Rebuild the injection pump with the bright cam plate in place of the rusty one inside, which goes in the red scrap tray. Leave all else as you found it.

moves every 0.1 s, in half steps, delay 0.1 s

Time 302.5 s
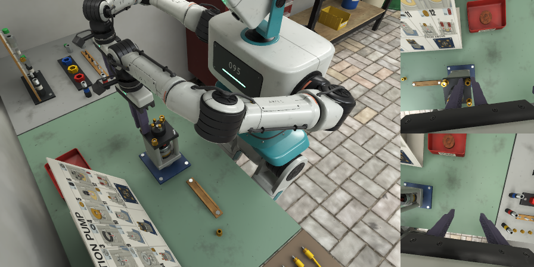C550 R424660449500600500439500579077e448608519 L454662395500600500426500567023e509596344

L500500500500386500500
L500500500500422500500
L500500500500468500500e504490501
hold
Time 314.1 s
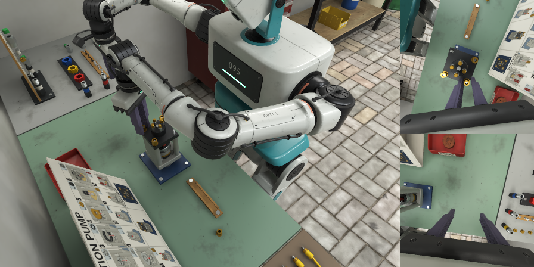C550 R424660449500600500439500579077e448608519 L454663395500600500465500406023e507608343

L500500500500384500500e504490497
L500500500500384500500
L498500498500384500500
L500500500500384500500e502492498
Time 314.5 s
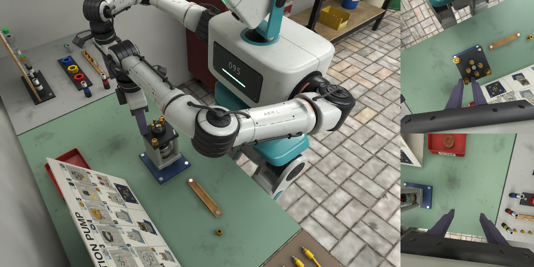C550 R424661449500600500439500579077e448608519 L454663395500600500547500412023e507606343

L500500500500384500500
L500500500500384500500
L500500500500382500500e502488500
L500500500500382500500
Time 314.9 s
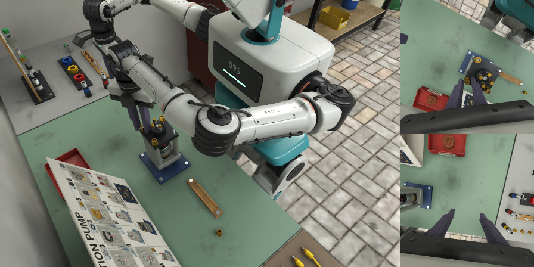C550 R424660449500600500439500579077e448608519 L454663395500600500598500479023e507605343

L500498500500384500500
L500500500500384500500e502490502
L500500500500384500500
L500500500500384498500e504484503
